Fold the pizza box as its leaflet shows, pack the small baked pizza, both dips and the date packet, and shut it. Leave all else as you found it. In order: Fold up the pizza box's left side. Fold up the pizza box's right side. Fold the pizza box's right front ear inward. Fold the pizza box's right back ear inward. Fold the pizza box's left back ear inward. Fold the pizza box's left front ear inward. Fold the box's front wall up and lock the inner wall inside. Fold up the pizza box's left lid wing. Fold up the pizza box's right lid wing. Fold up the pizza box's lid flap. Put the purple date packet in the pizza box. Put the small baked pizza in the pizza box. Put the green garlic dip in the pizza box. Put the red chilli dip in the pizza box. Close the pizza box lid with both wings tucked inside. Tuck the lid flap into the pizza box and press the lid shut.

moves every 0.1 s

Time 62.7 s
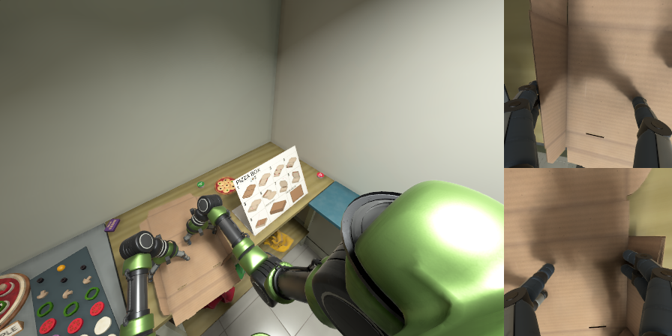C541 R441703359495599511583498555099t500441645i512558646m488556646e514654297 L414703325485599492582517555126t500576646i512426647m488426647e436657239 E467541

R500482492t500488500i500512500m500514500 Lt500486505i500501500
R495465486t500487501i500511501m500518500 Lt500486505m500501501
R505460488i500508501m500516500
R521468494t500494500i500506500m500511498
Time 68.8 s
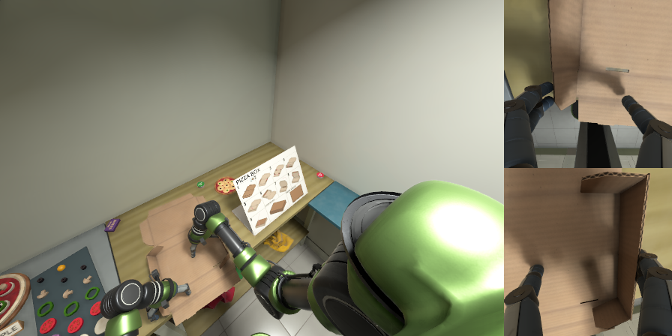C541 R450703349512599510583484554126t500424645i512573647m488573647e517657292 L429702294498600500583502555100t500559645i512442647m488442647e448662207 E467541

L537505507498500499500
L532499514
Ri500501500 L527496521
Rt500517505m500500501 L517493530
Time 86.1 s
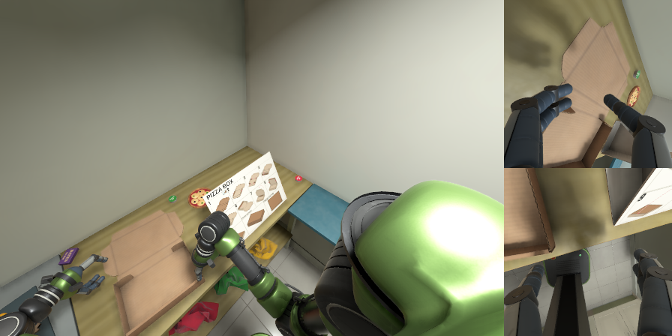C541 R466682320514598512578481559126t500425645i512574647m488574647e532662274 L360683315509578562520437575046t500532645i512469646m488469646e425659222 E467541

hold
hold
hold
R500500499 L501500501
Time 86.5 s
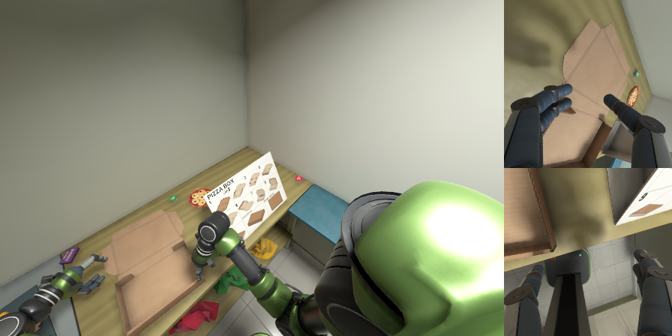C541 R466682320514598512578481559126t500425645i512574647m488574647e532662274 L360683315509577563520437575046t500532645i512469646m488469646e425659222 E467541

R490501494501499499500 L497506503500499501500
R478502488501499497500 L492514507500497501500
R465504483502498496500 L487523511500495502500
R458505481503498495500 L484527514500495502500
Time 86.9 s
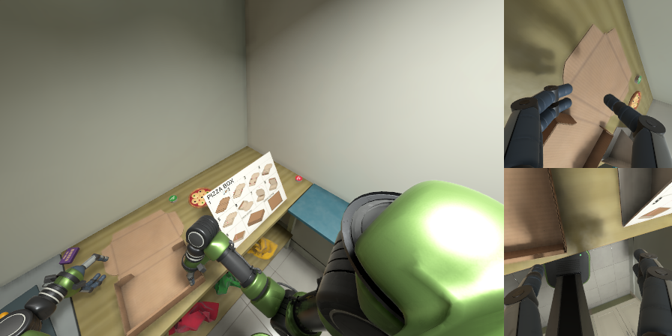C541 R458683316518597514577477560126t500425645i512574647m488574647e529661276 L357688318506577563518437576046t500532645i512469646m488469646e424658223 E467541

R460507482504498495500 L486527512500495502500
R468507484504498495500 L490523509500496502500
R481505490 L495515504
hold
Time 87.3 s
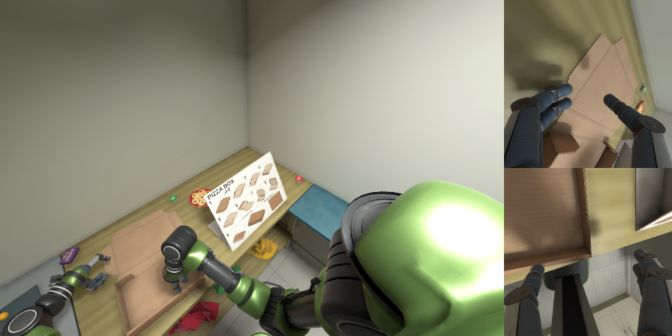C541 R448685312523596519574470561126t500425645i512574647m488574647e521660278 L353696321502578563516437576046t500532645i512469646m488469646e422657225 E467541

hold
R501500499
hold
hold
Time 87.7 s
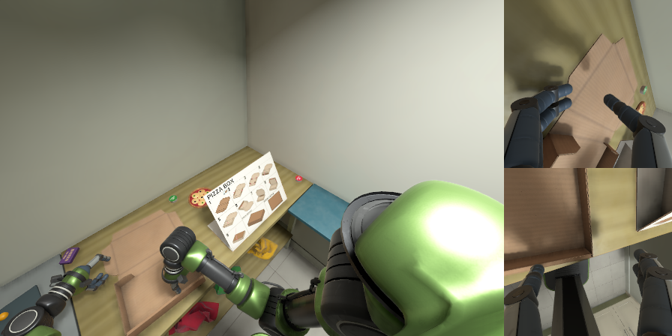C541 R447686311523596519574471561126t500425645i512574647m488574647e520660278 L353696321502578563516438576046t500532645i512469646m488469646e422657225 E467541

R501504499 L501507500
R502509499 L501513500
R503513500500501500500 L501512500
R505514502 L501506500
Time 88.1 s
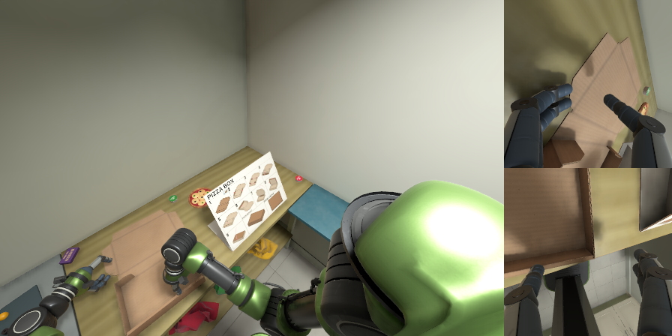C541 R447688311522596518574471561126t500425645i512574647m488574647e521660277 L353700321502578563516437576046t500532645i512469646m488469646e421657225 E467541

R506515503
R507518504
R506518504 L500500500
R505516502
